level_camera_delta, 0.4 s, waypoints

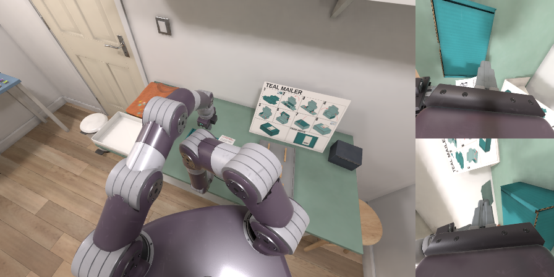R 71 706 449, 45 17 88, -8 99 -15, 0. L 4 668 547, 9 98 19, 43 -21 88, 0. Base. Head -10 54. Camera 842, 0 81 58, 100 0 0

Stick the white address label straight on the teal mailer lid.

R409509516506499497499 L500500500 B500500500
